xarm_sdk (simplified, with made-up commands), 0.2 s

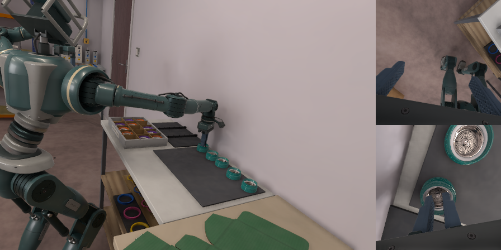R 528 -528 43, 0 0 -100, -100 -1 0, 16. L 358 302 301, 0 0 -100, 0 -100 0, 110. Base. Camera -597 -900 499, 88 37 -30, 43 -89 15
right.set_servo_cartesian([528.4, -528.1, 43.2, 180.0, -0.1, -89.3])
right.set_gripper_position(123)
left.set_servo_cartesian([358.5, 302.1, 300.9, 180.0, 0.0, 0.0])
left.set_gripper_position(850)
base.move(0.0, 0.0, 0.0)

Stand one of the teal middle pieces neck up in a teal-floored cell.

right.set_servo_cartesian([528.4, -528.1, 36.2, 180.0, -0.1, -89.4])
right.set_gripper_position(262)
left.set_servo_cartesian([358.5, 301.8, 300.6, 179.9, 0.0, 0.0])
base.move(0.1, 0.1, 0.0)
